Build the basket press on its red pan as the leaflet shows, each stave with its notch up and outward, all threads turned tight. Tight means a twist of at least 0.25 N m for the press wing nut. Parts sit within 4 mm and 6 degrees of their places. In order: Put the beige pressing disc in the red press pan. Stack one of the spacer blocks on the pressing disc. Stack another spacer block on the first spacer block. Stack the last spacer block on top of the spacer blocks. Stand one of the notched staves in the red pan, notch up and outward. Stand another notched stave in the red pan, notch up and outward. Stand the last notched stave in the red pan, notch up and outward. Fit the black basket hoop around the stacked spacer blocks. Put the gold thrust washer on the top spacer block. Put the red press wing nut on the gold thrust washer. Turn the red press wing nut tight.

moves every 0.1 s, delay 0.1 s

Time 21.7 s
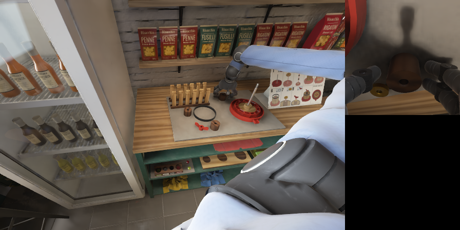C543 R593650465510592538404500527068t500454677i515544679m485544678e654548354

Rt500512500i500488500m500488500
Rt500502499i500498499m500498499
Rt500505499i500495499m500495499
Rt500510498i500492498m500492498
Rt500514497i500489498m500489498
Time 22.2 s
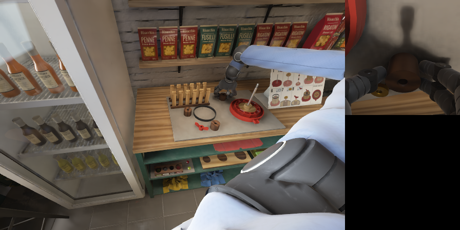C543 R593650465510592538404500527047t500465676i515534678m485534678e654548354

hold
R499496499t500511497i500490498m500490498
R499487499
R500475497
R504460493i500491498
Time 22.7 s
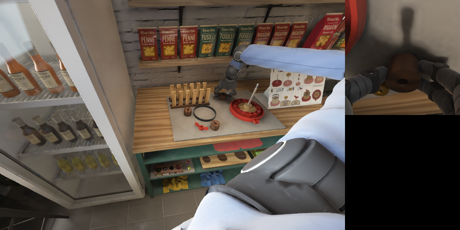C543 R592647465510592538404500527043t500467676i515532678m485532678e655546353

R508449488
R510443484
R513443481
R516446478
R518448475
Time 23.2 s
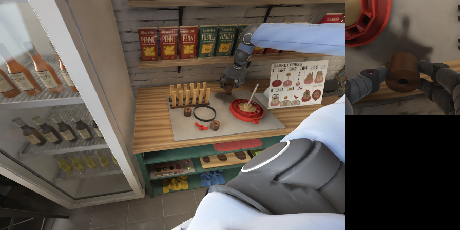C543 R598620458511592538404500527043t500467676i515532678m485532678e657519342

R520450472
R522453468
R524459465
R525466464
R522478469
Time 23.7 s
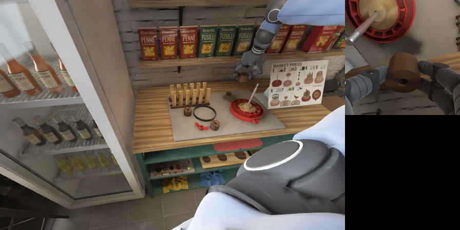C543 R609597442510592538404500527043t500467676i515532678m485532678e661499319

R516489477
R508496488
R502498496
hold
hold
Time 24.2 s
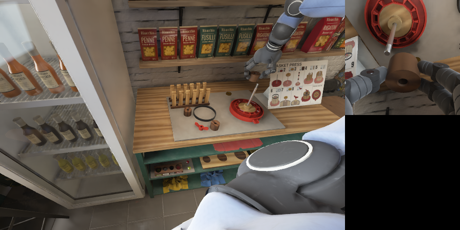C543 R615593434510592538404500527043t500467676i515532678m485532678e663496311

R508498493499500500500
R516500487
R517503486499500500500
R513507489
R507510495
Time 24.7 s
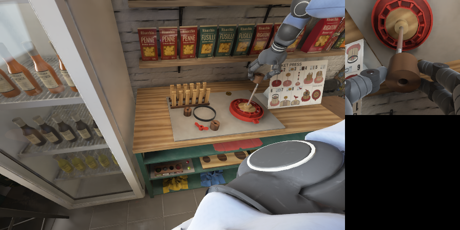C543 R621594430510593536404500527043t500467676i515532678m485532678e664495306

R501513498
R499520499
R499526499
R500536499
R500543499
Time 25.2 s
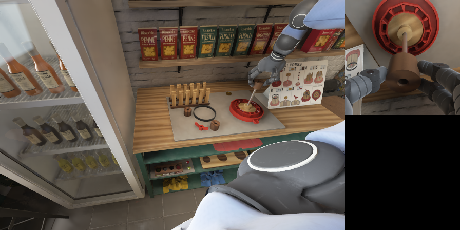C543 R622606430510593536404500527043t500467676i515532678m485532678e665499308

R500545498
R500544498
R500539498
R500531498
R500522498
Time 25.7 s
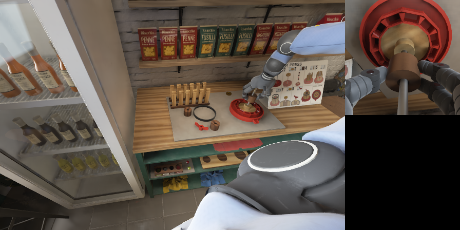C543 R622630430510593536404500527043t500467676i515532678m485532678e666507315

R500513498
R500505498
hold
hold
Rt500506499i500495499m500495499
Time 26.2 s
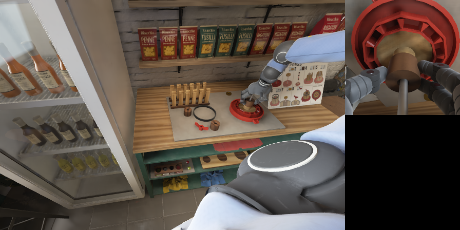C543 R622635430510593536404500527044t500466676i515533678m485533678e666508316

Rt500499500i500499500m500499500
Rt500498500i500501500m500501500
Rt500497500i500503500m500503500
Rt500497500i500504500m500504500
Rt500493500i500508500m500508500
Rm500507500
Rm500505500
Rt500498500
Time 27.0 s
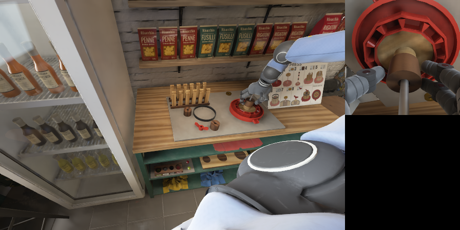C543 R622635430510593536404500527059t500459676i515540678m485541678e666508316

hold
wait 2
R499486499t500496500i500503500m500503500
R499473499
R497467496500499500500
R494466493500497500500
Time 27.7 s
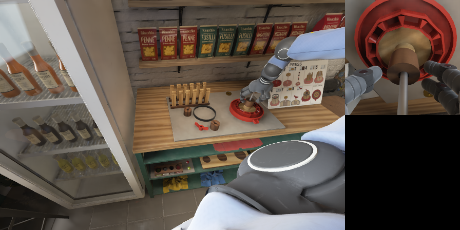C543 R622629429510593536404500527066t500455676i515543678m485544678e666505313

R484464486500493500500e502491483
R472463479500489500500
R459469478500484500500
R449477482500479501500
R442487489500476501500
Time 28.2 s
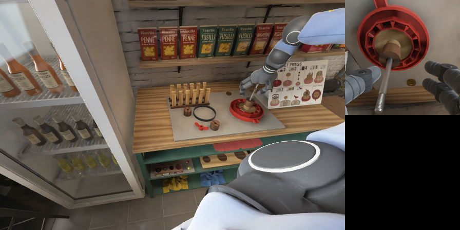C543 R607611422503592538400501507068t500454676i515544678m485544678e666499305

R438495495500474501500
R436501499499473501500
R437504502500474501500
R438508502500474501500
R438511503500474501500
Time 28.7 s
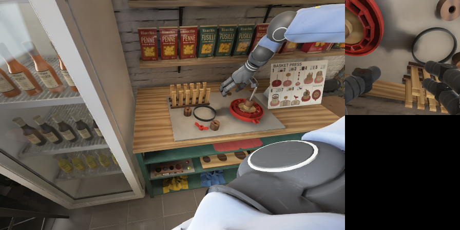C543 R574610420485592535408501460068t500454676i515544678m485544678e665509321

R440515504500475501500
R443518504500476501500
R449520504500478501500
R454520504501481501500
R458522504501483501500
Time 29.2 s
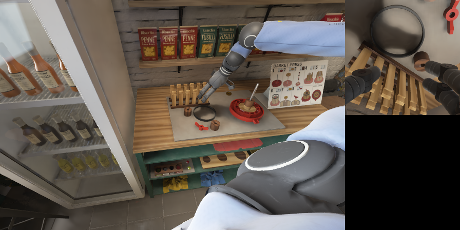C543 R544620422471592525435500424068t500454676i515544678m485544678e659534345

R460524504500484500500
R463527504500485500500
R473526503500489500500
R484523501500494500500
R493513499501497500500
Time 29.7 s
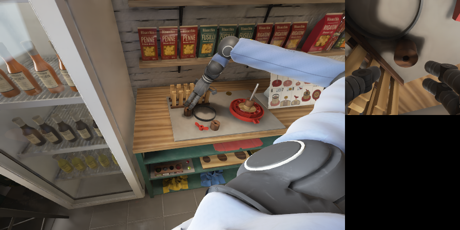C543 R526634425465592516456499410068t500454676i515544678m485544678e650563359

hold
hold
hold
R499507499
R498514499
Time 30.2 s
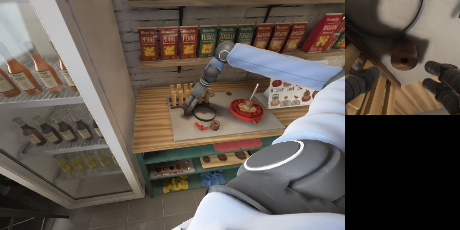C543 R525637425464592517458500409068t500454676i515544678m485544678e650564360

R499519498
R499519499
R500517499
R499514499
R500508499
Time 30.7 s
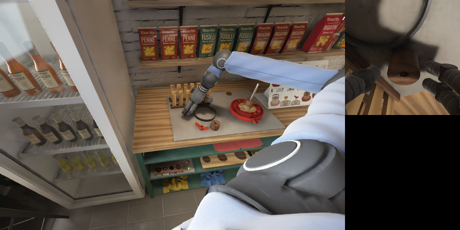C543 R525648425464592516458500409068t500454676i515544678m485544678e650566360

hold
hold
hold
Rt500508500i500492500m500492500
Rt500512500i500488500m500488500
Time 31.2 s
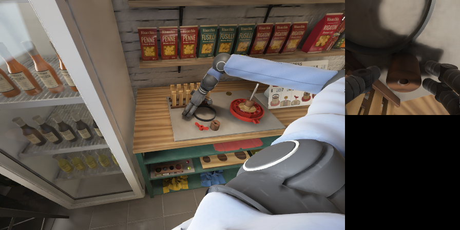C543 R525649425464592517458500409065t500455676i515543678m485543678e650566359

Rt500512500i500488500m500488500
Rt500501500i500499500m500498500
Rt500504499i500497499m500496499
Rt500508498i500494498m500494498
Rt500513497i500490498m500490498
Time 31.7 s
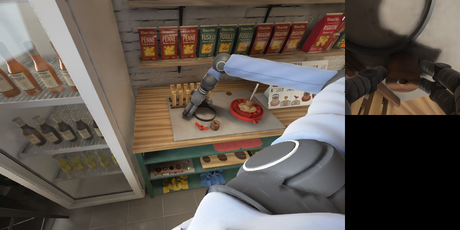C543 R525649425464592517458500409045t500465676i515533677m485533678e650566359

hold
R500492498
R500482498500501500500i500492499
R507471499500505500500m500491498
R518461501500511500500
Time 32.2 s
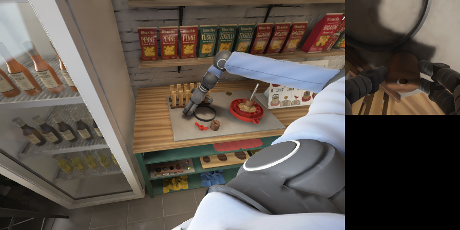C543 R526643425465592518455500411044t500466676i515532678m485532678e651563358

R529455501500517500500
R537454501500521500500e517439473
R540456502500523500500e518440468
R543458503500524500500
R545461503500525500500
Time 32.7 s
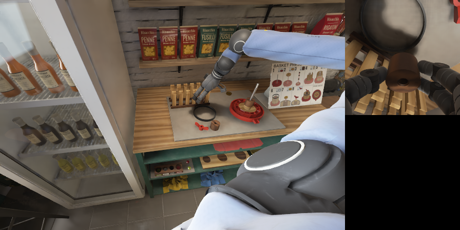C543 R546620427474592530424500435044t500466676i515532678m485532678e659533344

R547464503500527500500
R549467503500527499500
R551470504500527499500
R552473504500527500500
R553476504500525500500
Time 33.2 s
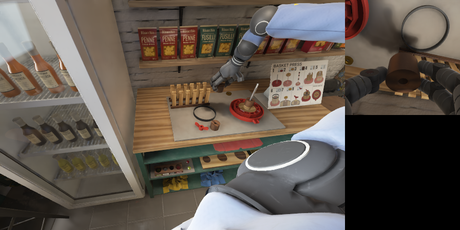C543 R574604430491592538402499480044t500466676i515532678m485532678e663512327

R554478504500523499500
R555479505500522499500
R555481504500520499500
R554483504501518499500e498476478
R547487503501514499500e493471482
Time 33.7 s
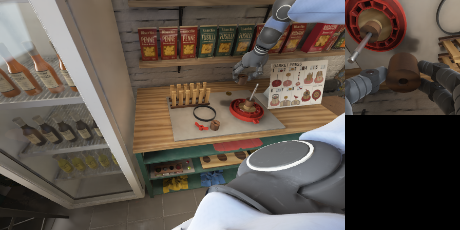C543 R604594433506592538402499519044t500466676i515532678m485532678e663499314

R535491502500508499500e495480487
R521495501500504499500
R509498500
hold
hold
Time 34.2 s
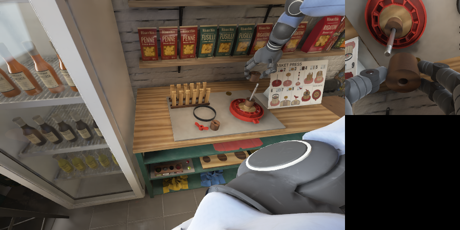C543 R615593434510592538404500527044t500466676i515532678m485532678e662493310

hold
hold
R509499493499500500500
R517500489498500501500
R517503489498500502500
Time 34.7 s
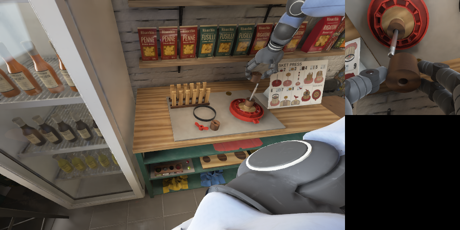C543 R618593432510593536404500527044t500466676i515532678m485532678e662493307

R513507492
R506511495499500500500
R501513498
R499520499
R499527499
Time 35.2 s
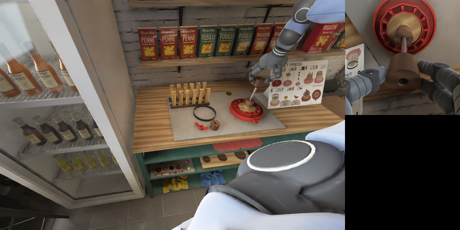C543 R622601430509593535404499527044t500466676i515532678m485532678e664495306

R500536498
R500542499
R500539499
R499531498
R499520498
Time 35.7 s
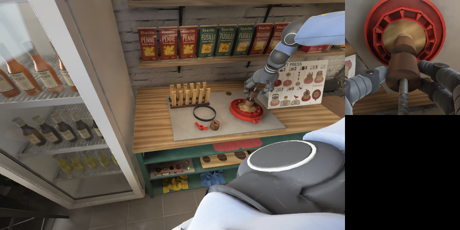C543 R621621430509593535404499527044t500466676i515532678m485532678e665502312

R500512498
R500505498
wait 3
Rt500505499i500496499m500496499
Rt500499500i500499500m500499500
Rt500498500i500502500m500502500
Rt500497500i500503500m500503500
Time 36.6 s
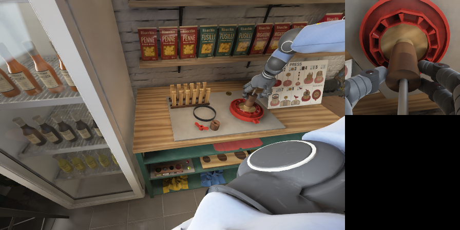C543 R622625430509593535404499527047t500464676i515533678m485534678e666503313

Rt500497500i500504500m500504500
Rt500494500i500507500m500507500
hold
Ri500505500
Rt500498500
hold
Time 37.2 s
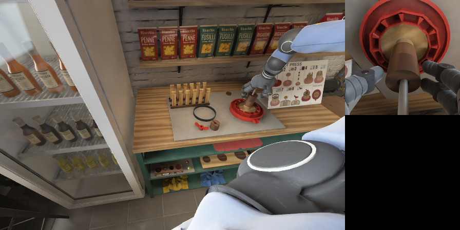C543 R622625430509593535404499527061t500458676i515541678m485541678e665503313

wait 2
R499486499t500496500i500503500m500504500
R499473499
R497466496500498500500i500503500
R493465492500494500500
R483467481500484500500
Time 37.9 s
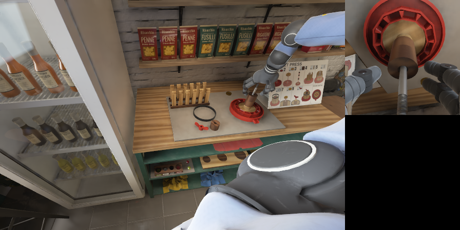C543 R621615429508593535403499525067t500454676i515544678m485544678e665498308

R471471470501475500500
R461479464501467501500
R455488462500463501500
R452499466500461501500
R450508471500460501500
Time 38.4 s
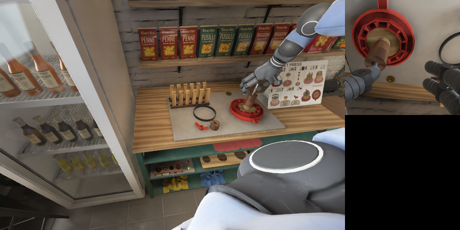C543 R602604413490593536404500471068t500454676i515544678m485545678e667494293

R449519475500460501500
R449527477500462501500e506520519
R452533479500464502500
R455538481500467502500
R460543484500470501500
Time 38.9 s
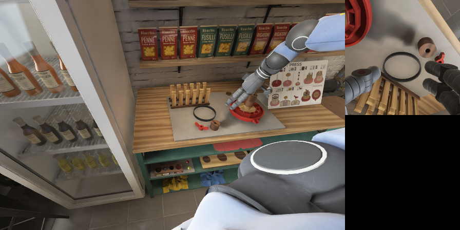C543 R575617400468592521445500416068t500454676i515544678m485545678e668503303

R465544486500474501500
R477537490500483501500
R489527494500492500500
R496513496500497500500
hold
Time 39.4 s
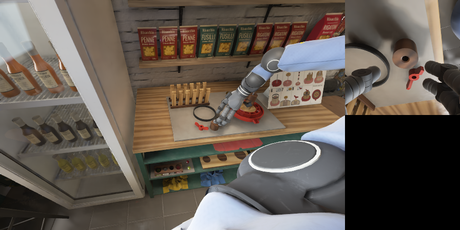C543 R562637395462592509476500403068t500454676i515544678m485545678e667512317

hold
R499498499
hold
hold
R499506499
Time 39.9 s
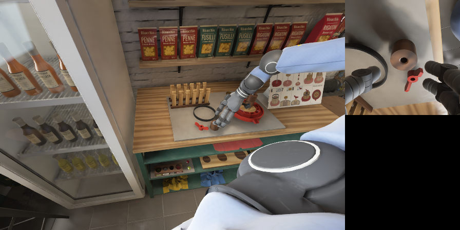C543 R562637395462592509476500403068t500454676i515544678m485545678e667512317

R498515499
R498520499
R499520499
R500518499
R500514499
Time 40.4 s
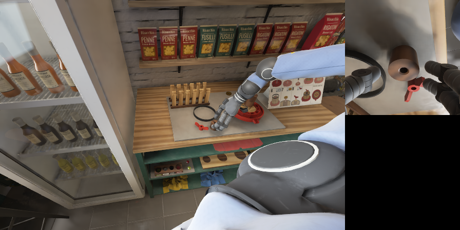C543 R562646395462592509476500403068t500454676i515544678m485545678e667516322

R500508499
hold
hold
R499498498
hold
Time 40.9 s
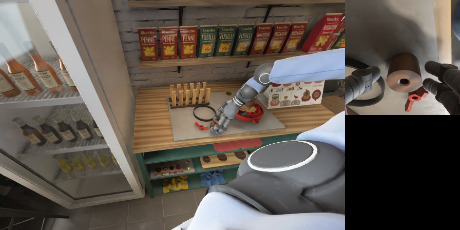C543 R562649395462592509476500403068t500454676i515544678m485545678e666517323

hold
Rt500508500i500492500m500492500
Rt500512500i500488500m500488500
Ri500488500m500488500
Rt500501500i500499500m500499500
Rt500504499i500497499m500497499
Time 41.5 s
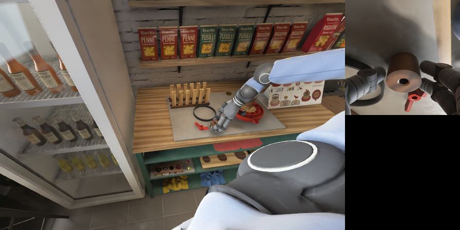C543 R562649395462592509476500403047t500464676i515534678m485534678e666517323

Rt500508499i500494499m500495499
Rt500513497i500490498m500490498
Rt500510498
R500491499t500510498i500490498m500492499
R501480500500501500500
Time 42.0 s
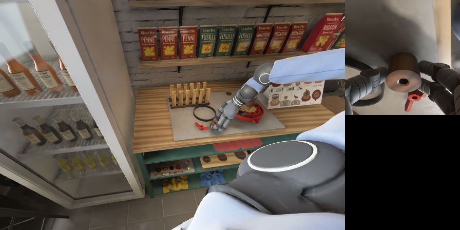C543 R562649395462592509476500403043t500467676i515533678m485532677e666516323

R506465503500508500500e504487481
R514453508500518500500t500511497e505480470
R521446514500527500500e506478464
R525446517500532500500
R528449520500536500500
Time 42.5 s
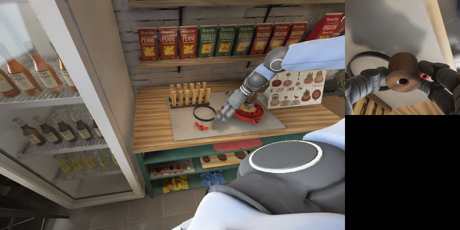C543 R569627400467592520448500415043t500467676i515532678m485532678e668506308

R531452522500539500500
R533457525501540500500
R535462527501540499500
R538467529500539499500
R541470532500537499500
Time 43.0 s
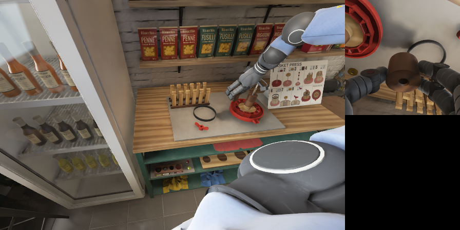C543 R588604414488592537404500471043t500467676i515532678m485532678e666497302

R543474534500533499500
R544477534501529499500
R540483530501522499500
R531489522500514499500
R519495513500507499500
